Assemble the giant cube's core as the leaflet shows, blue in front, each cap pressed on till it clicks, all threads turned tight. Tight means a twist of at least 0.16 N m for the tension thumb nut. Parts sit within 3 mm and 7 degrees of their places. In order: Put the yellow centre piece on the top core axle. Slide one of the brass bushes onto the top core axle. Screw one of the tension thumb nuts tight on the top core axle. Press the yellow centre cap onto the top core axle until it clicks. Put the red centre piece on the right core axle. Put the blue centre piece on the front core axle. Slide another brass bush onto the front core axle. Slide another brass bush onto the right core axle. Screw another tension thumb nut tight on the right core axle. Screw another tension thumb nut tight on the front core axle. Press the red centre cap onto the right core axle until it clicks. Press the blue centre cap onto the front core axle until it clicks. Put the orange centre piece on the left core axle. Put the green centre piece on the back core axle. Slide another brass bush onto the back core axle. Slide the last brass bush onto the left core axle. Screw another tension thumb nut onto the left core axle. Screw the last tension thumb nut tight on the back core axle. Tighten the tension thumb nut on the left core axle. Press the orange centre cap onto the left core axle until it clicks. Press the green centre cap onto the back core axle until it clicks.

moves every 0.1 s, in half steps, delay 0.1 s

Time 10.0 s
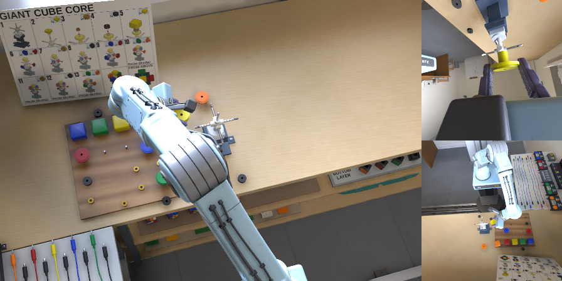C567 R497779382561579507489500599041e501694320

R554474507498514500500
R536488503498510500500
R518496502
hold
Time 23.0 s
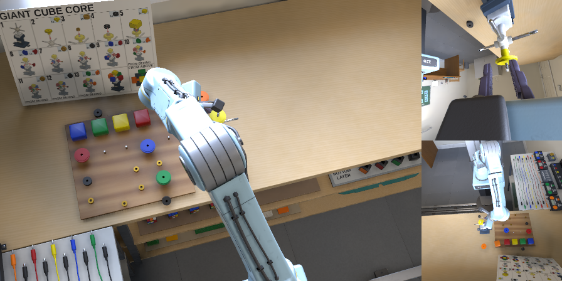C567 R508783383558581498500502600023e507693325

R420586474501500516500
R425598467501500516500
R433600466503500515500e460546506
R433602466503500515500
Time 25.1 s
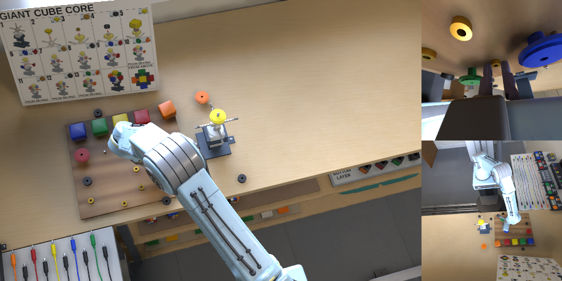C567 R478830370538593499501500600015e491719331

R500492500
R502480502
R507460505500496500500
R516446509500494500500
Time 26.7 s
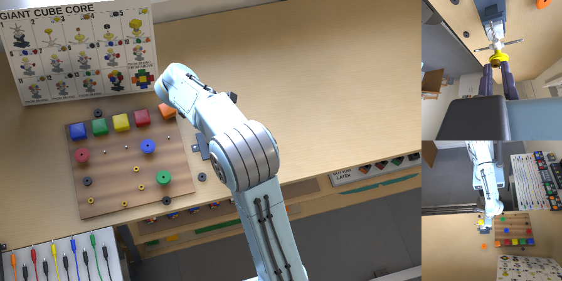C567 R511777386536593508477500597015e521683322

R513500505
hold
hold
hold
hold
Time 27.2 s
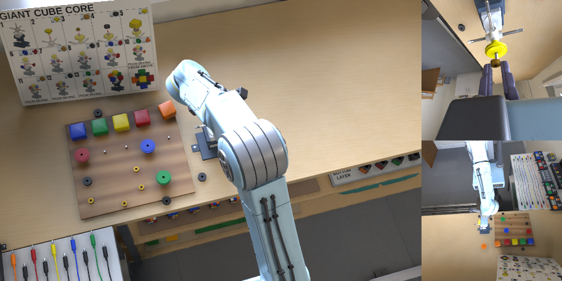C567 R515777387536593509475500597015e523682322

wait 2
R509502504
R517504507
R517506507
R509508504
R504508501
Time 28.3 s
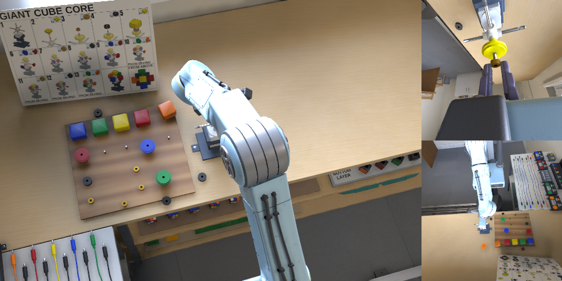C567 R518779389536593509475500597015e524683324

hold
hold
R501506496510500502500
R501514494517500505500
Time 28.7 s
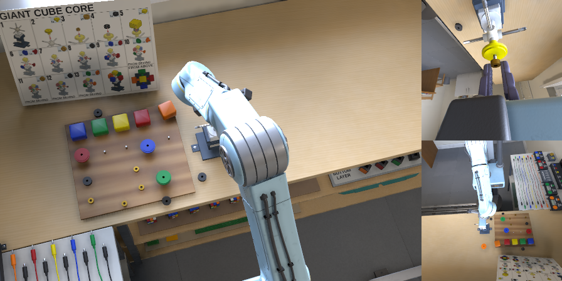C567 R518780389536593510475499597015e524683324

R502514492513498505500
R503516495502500500500
hold
R503508496493500496500
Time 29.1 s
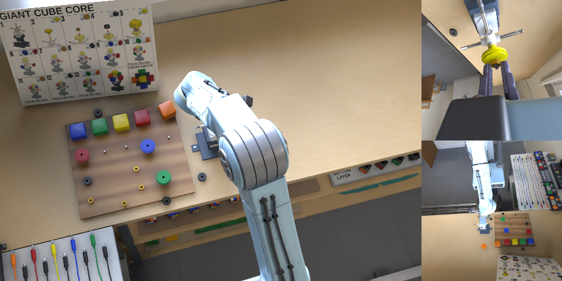C567 R518783388534592518474491596015e524682322

R502504498489500496500
R500504502485502495500
R500502502488500498500
hold
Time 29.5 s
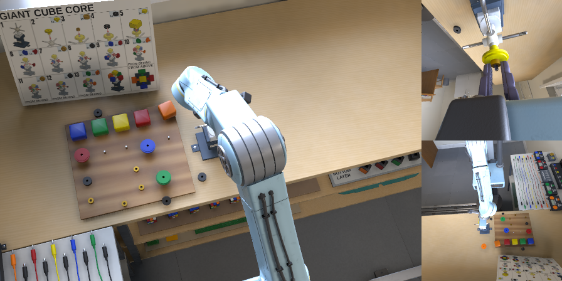C567 R518783389536593510475499597015e523684324

hold
R500500500500500500510
R500498500500500500508
R499492496
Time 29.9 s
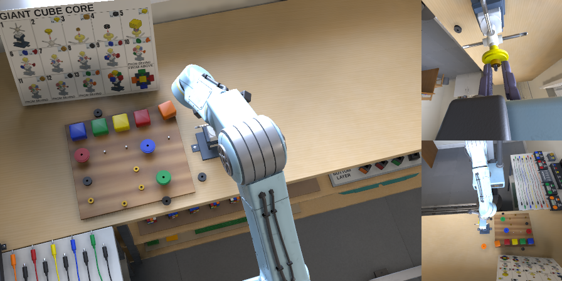C567 R518783389536593510474500597020e524684325

R499486494
R497480495
R492476498500498500500
R470480506500486498500
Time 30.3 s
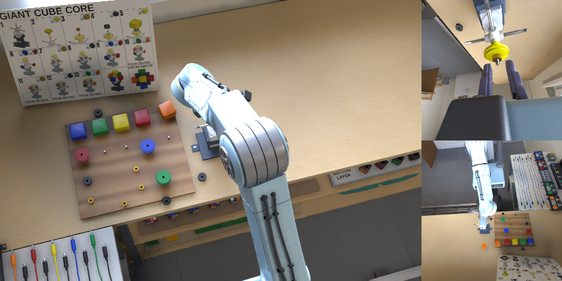C567 R517780388536593510474500597023e524683323

R448494514502472498510
R420518525503460496500
R402538529503456496500
R393554534505456497500
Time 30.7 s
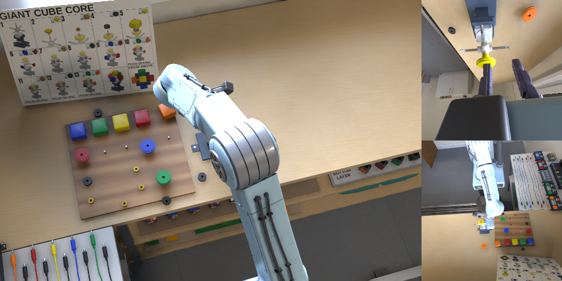C567 R504780391534592519453499588033e520684323

R393560536505456497500
R395562536505456497500
R393564536505456497500
R393564536504458499500
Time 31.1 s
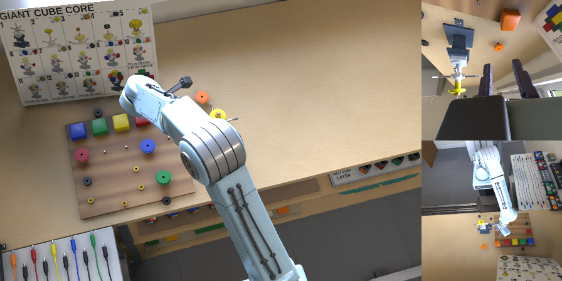C567 R481793399528590533427498568033e508697329

R395564536504458499500
R395566536505458497500
R393568536505456497500
R395566536504456499500
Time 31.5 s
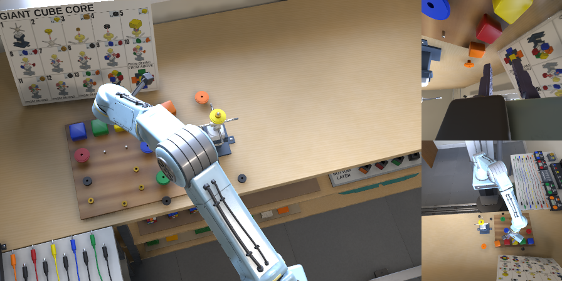C567 R458807406518589542409499543033e497715334

R399564535504458499500
R408562533505458497500
R423556527505462497500
R449540520504472499500
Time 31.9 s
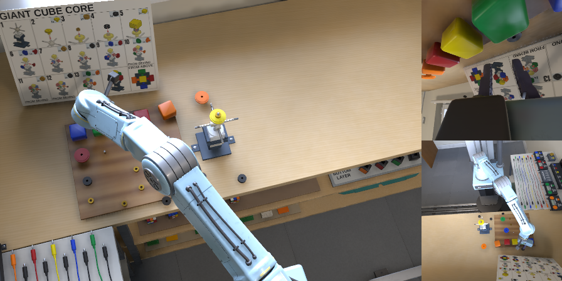C567 R438821413506587548401500513033e488739337

R471526513502480500500
R489512506
hold
R498500502
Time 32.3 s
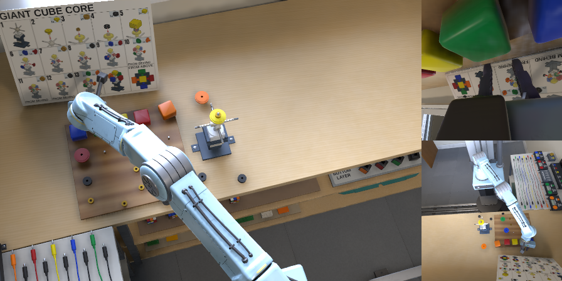C567 R432826415501587550400500501033e486751337

hold
R500500500500498500500
hold
hold
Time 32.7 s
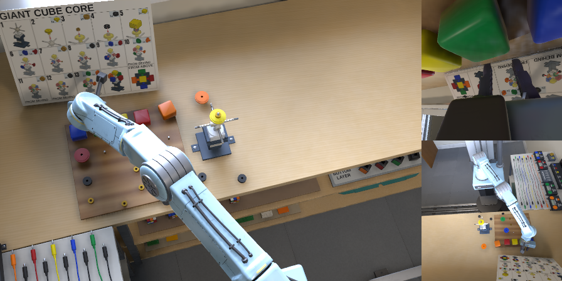C567 R432826415500587550400500500033e486751337

R500514498
R503528496
R500532498
R498524500500500500478
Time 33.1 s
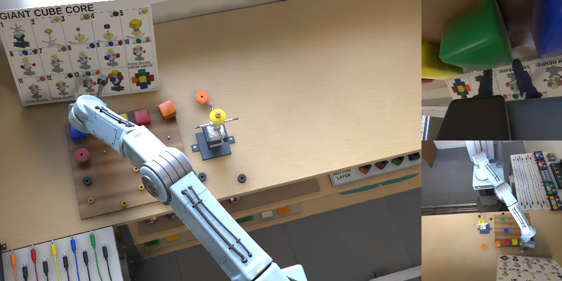C567 R432830415500587550400500500033e486754337

R498512500
R498504500
hold
hold
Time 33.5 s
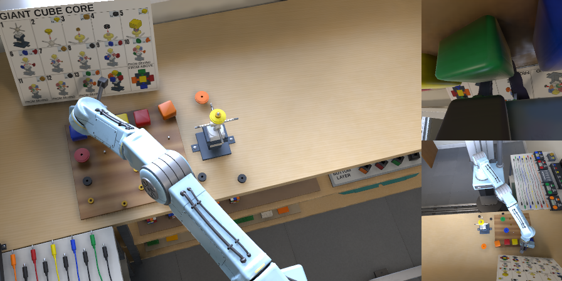C567 R432832415500587550400500500023e486756337

hold
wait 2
R500486500
R502468500500502500500
R518452500500514500500
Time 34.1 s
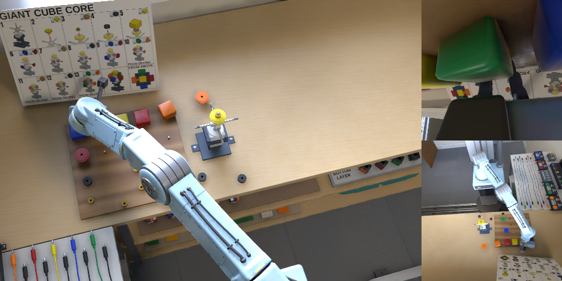C567 R432830415500587550400500500023e486753337

R538448495500526500500
R560442486500532500500
R578436477500538500500
R592432469500542500500
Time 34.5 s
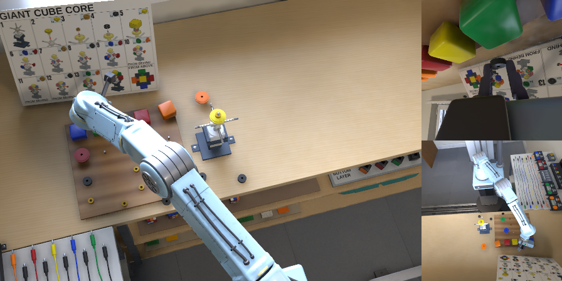C567 R439820413508587549401500516023e488740337

R601432463500544500500
R604432460500542500500
R604434460498542498500
R604434460498544498500
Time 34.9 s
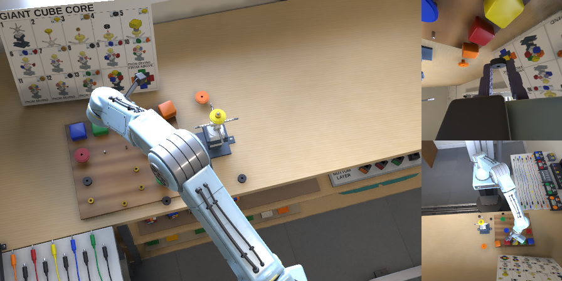C567 R460805406522587545411499545023e494716332

R604434460500544500500
R602436459500544500500
R604436460498544500500
R604438460498544500500
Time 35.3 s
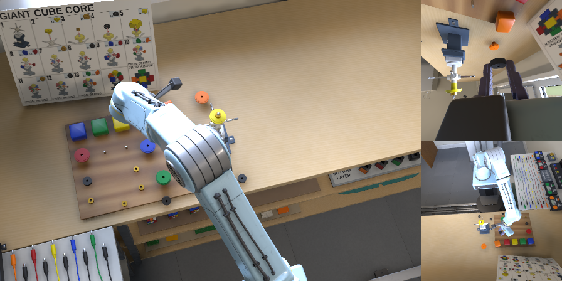C567 R482791397535587536430499571023e503698326

R604442460498546500500
R599450465500546498500
R587464471500542498500
R563482480498532500500
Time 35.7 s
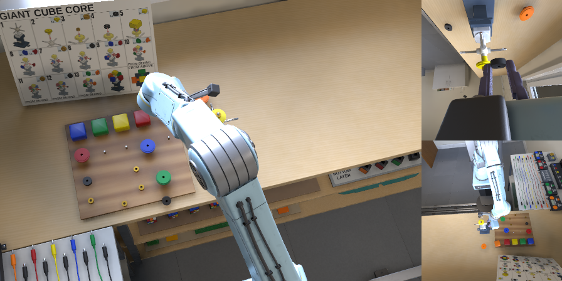C567 R505779389545587522457499590023e513686320

R537494489498522500500
R517500495500512500500
hold
hold
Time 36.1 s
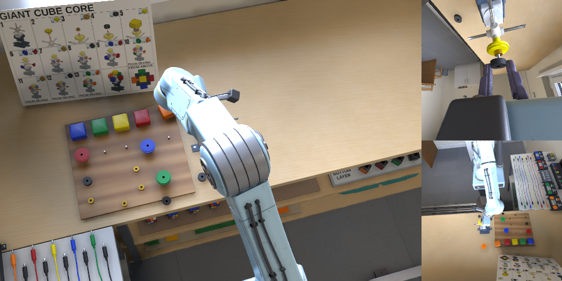C567 R514776386548587513474500597023e516683319

hold
hold
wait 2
R511502504
R521504508
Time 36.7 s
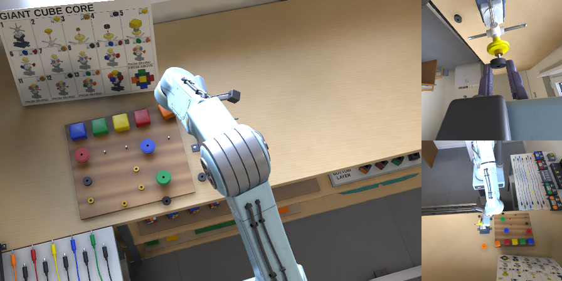C567 R514776386548587513474500597023e516683320

R519508508
R511510506
R505510503
R502510500
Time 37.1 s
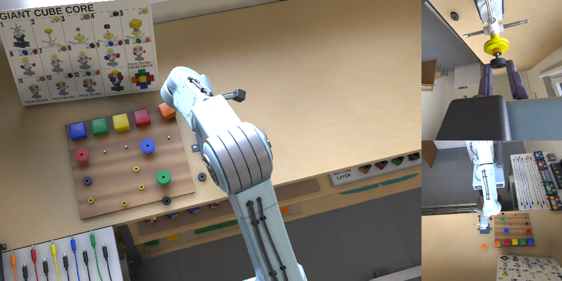C567 R518778388548587513474500597023e518684321

R500512500
R500512500
R500508500
hold
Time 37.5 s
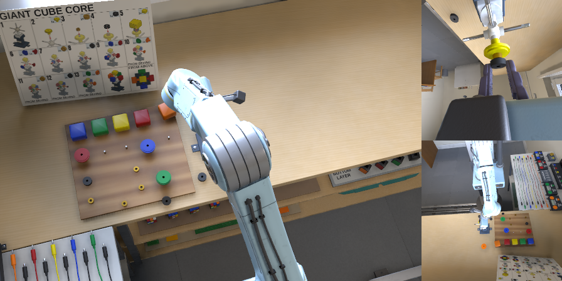C567 R518780388548587513474500597023e517685322

hold
R498502500500518500500
R496502499500534500500
R496502499500540500500
R496504499500536500510
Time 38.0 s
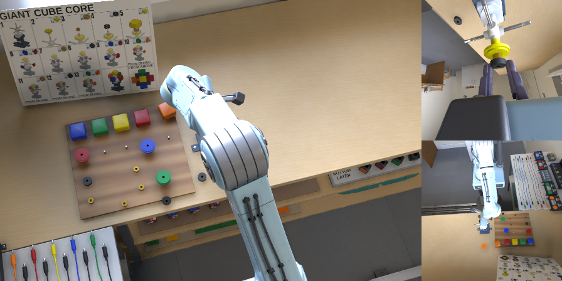C567 R518780387549587507486500599023e516687323

R498508498500522500505
R496514497500506500500
R491508502500490498500
R481502504500478500500
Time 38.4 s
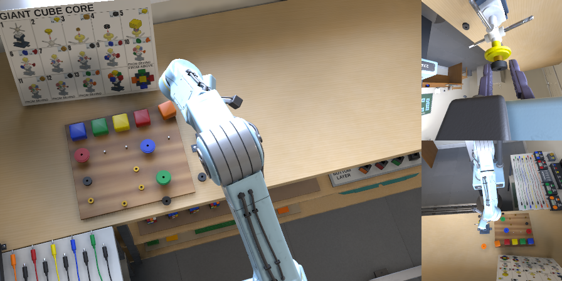C567 R517782387550587499502500600028e514690326

R476500499500472500500
R478500496502472500500
R498498491500472500500
R520498490500476500500
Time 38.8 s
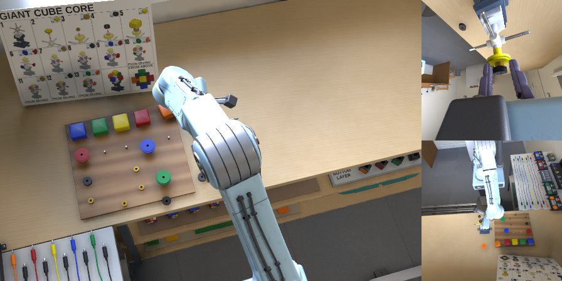C567 R513783387550586507486500599028e513688324

R539498500500486500500
R545500509
R540500512
R528500514500502500500
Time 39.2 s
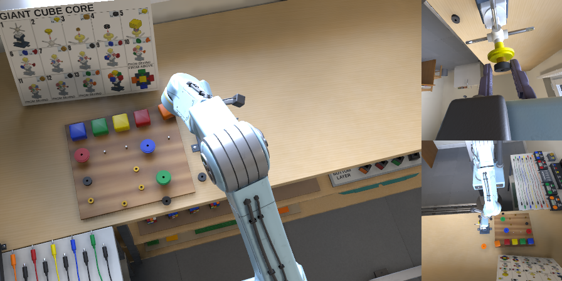C567 R519782387548586513474500596030e517685322

R502500511
R480500506
R464500497
R453500493
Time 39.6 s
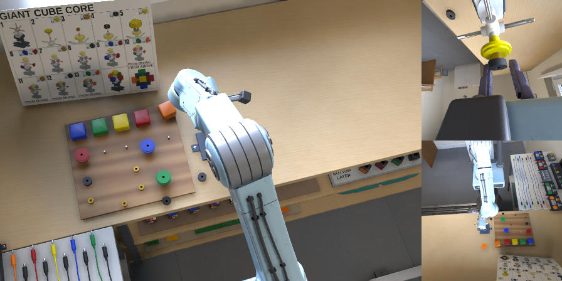C567 R521782388549586512475500597028e518686323

R455500491
R471500490
R496500491
R518500493
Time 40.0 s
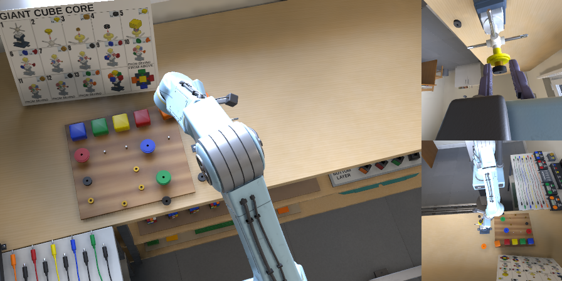C567 R514782386549586513474500597028e514686322

R536500503
R545500509
R540500512
R526500513
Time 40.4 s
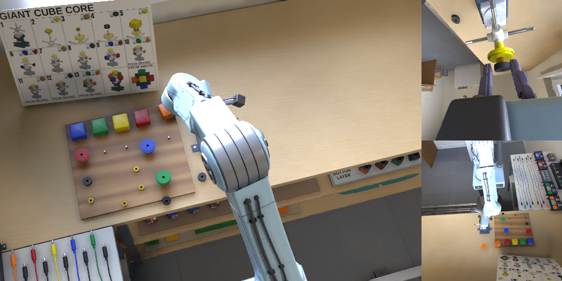C567 R519782387548587513474500597030e517685322

R504500511
R482500507
R464500497
R453500493
